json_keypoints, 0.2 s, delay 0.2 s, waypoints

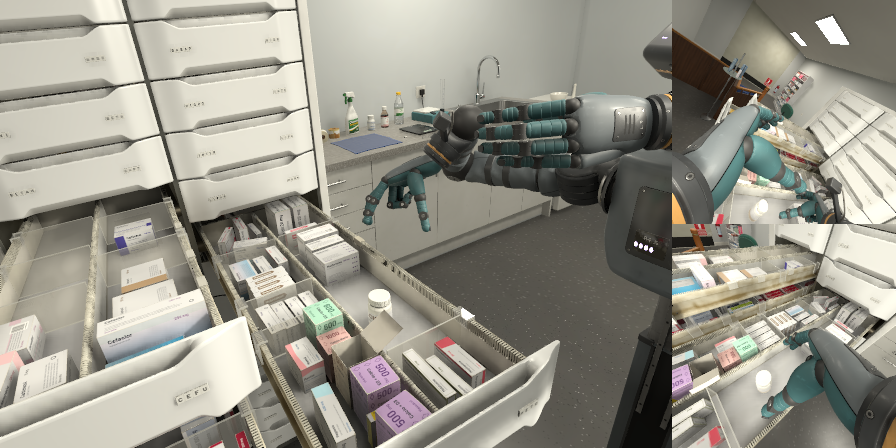R 421 -316 227, 39 27 -88, 54 -84 -2, 96, tips 15 -12 123, 24 105 124, 6 106 125, -10 40 67, -21 39 60. L 398 -94 443, 26 -95 -15, -96 -24 -14, 96, tips 15 12 123, 21 -106 124, 4 -106 125, -13 -107 122, -28 -104 102. Camera 817 248 561, -39 -81 -43, -88 47 -10
{"right": {"points": [373.4, -348.8, 332.3, 389.3, -267.5, 227.9, 452.3, -364.9, 226.1], "thumb": [15.0, -12.3, 123.0], "index": [23.7, 105.4, 124.3], "middle": [6.1, 106.3, 125.3], "ring": [-10.0, 40.1, 66.6], "little": [-21.1, 38.7, 59.5]}, "left": {"points": [366.9, 20.2, 461.0, 342.5, -108.2, 434.4, 453.9, -80.4, 451.2], "thumb": [15.0, 12.0, 123.1], "index": [21.1, -105.6, 124.2], "middle": [4.0, -106.2, 125.3], "ring": [-12.6, -106.9, 121.5], "little": [-28.2, -104.4, 102.2]}}

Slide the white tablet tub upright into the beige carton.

{"right": {"points": [384.6, -332.3, 323.5, 389.2, -254.5, 215.4, 460.2, -346.2, 214.6], "thumb": [14.9, -12.0, 123.1], "middle": [5.4, 106.3, 125.3], "ring": [-10.2, 40.5, 66.3], "little": [-20.8, 38.7, 59.5]}, "left": {"points": [365.6, 19.8, 461.1, 341.2, -108.5, 434.6, 452.5, -80.8, 451.6]}}
